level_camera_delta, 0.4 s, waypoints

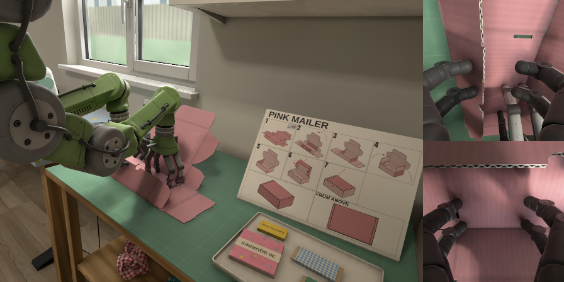R -124 399 736, 0 100 1, -79 -1 62, 80, tips 18 -48 147, 18 48 147, -18 48 147, -18 -48 146. L -240 373 765, 19 98 3, 59 -14 79, 49, tips 19 32 131, 18 -33 130, -18 -28 129, -18 32 131. Base. Camera 417, 3 33 94, 100 -9 0

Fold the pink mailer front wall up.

R498514496498499500501t500499500i500501501m500497501r500505501 L501502502500500500496t500500500i500503499m500497502r500499500 B500500500
